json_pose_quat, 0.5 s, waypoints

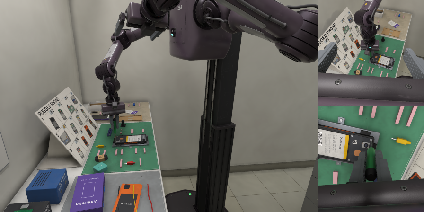R 420 -110 112, 1 0 -100, 100 9 1, 14. L 353 174 557, 15 -88 -45, -99 -11 -13, 110. Base. Camera 504 862 562, -30 -89 -34, -95 32 0
{"right": {"position": [0.420, -0.110, 0.112], "rotation": [0.003, 0.676, 0.737, 0.001], "gripper": 0.014}, "left": {"position": [0.353, 0.174, 0.557], "rotation": [0.308, 0.611, -0.593, 0.425], "gripper": 0.110}, "base": [0.000, 0.000, 0.000]}

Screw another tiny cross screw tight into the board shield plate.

{"right": {"position": [0.420, -0.110, 0.107], "rotation": [0.000, 0.675, 0.737, -0.002], "gripper": 0.000}, "left": {"position": [0.352, 0.174, 0.557], "rotation": [0.307, 0.611, -0.594, 0.424]}}
